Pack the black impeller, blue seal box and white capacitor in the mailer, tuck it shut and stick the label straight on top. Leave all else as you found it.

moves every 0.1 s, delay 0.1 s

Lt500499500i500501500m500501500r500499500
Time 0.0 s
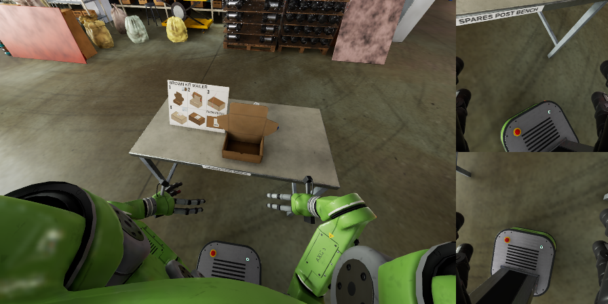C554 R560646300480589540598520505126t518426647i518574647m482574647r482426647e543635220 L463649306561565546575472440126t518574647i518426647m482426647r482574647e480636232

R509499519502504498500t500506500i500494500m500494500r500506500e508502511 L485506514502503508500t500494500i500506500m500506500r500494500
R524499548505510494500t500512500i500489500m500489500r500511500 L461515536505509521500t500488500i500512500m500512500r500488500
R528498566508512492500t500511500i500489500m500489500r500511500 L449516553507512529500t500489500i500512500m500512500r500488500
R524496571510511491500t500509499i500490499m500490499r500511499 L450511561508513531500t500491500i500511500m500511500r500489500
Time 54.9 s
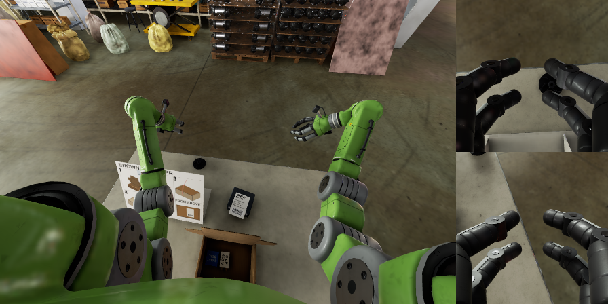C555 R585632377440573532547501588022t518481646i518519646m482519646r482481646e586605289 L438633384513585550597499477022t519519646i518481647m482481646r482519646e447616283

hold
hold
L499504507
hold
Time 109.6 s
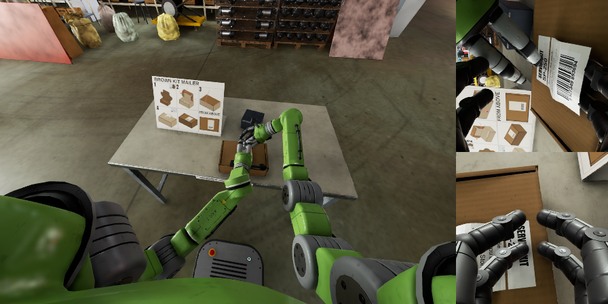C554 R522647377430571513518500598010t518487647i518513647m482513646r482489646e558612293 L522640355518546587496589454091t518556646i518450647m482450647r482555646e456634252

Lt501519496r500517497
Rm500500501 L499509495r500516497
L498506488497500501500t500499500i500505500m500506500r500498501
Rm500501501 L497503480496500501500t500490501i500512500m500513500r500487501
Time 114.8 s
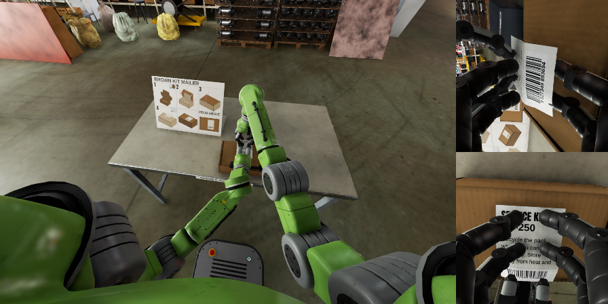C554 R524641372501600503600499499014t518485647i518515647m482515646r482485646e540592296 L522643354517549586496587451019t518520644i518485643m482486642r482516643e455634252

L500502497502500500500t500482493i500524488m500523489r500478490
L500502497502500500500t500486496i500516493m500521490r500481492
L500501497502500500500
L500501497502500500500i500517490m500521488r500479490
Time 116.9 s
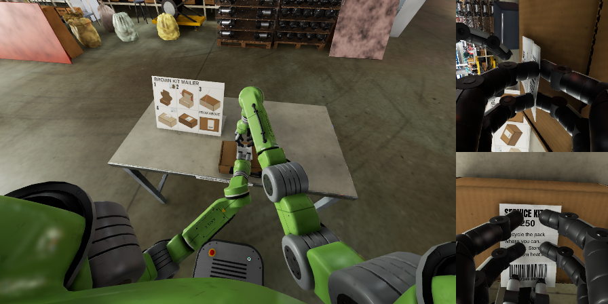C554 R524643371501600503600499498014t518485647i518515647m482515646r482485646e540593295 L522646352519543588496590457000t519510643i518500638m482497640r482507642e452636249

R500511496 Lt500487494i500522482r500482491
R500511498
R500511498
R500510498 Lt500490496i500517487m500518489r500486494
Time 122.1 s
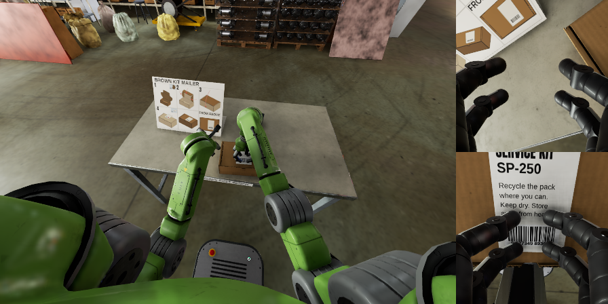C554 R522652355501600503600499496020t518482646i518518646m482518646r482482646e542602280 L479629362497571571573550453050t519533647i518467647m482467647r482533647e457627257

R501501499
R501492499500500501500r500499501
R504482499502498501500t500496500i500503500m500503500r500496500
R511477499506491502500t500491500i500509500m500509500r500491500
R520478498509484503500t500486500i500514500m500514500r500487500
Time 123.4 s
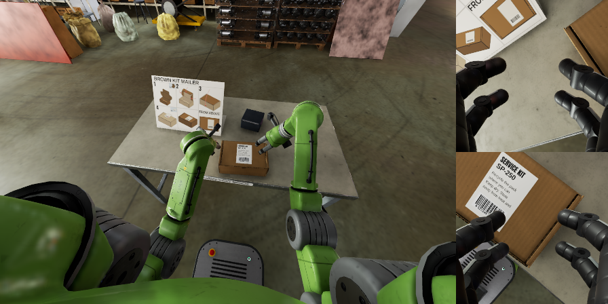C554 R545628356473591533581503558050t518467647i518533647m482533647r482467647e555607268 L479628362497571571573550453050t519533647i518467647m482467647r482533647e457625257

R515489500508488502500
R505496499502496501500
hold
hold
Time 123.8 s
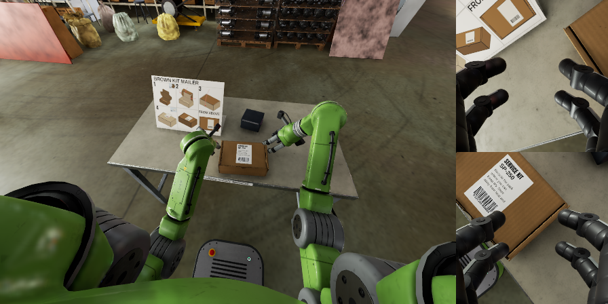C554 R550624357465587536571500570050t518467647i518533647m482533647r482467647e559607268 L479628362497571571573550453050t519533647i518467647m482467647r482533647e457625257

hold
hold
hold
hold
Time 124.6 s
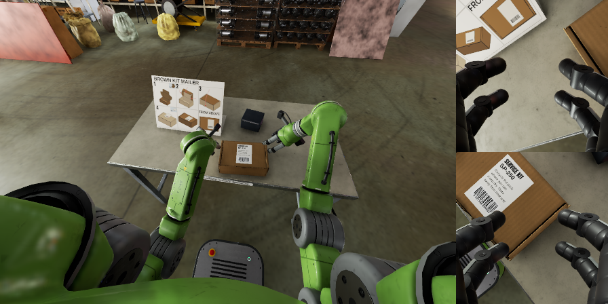C554 R550624357465587536572500570050t518467647i518533647m482533647r482467647e559607268 L479628362497571571573550453050t519533647i518467647m482467647r482533647e457625257

done
